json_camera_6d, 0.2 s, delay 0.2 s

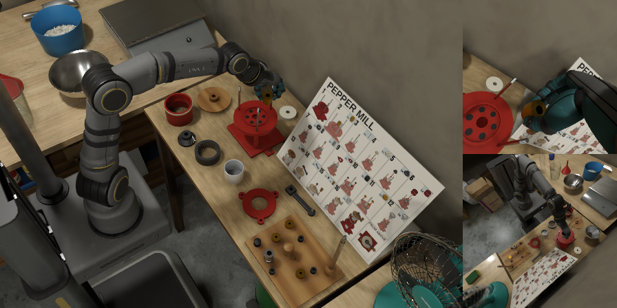R 100 -162 1304, -1 55 84, 96 -24 17, 22, tips 13 21 104, 18 55 105, 4 56 106. Base. Camera 1183, 0 -58 -81
{"arm": {"position": [0.100, -0.162, 1.304], "rotation": [-0.294, -0.802, 0.520, 0.956, -0.241, 0.167], "gripper": 0.022, "thumb": [0.013, 0.021, 0.104], "index": [0.018, 0.055, 0.105], "middle": [0.004, 0.056, 0.106]}, "base": [0.000, 0.000, 0.000]}

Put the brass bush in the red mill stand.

{"arm": {"position": [0.074, -0.147, 1.378], "rotation": [-0.334, -0.771, 0.542, 0.943, -0.272, 0.193], "gripper": 0.007, "thumb": [0.013, 0.037, 0.100], "index": [0.017, 0.046, 0.102], "middle": [0.004, 0.050, 0.104]}, "base": [0.000, 0.000, 0.000]}
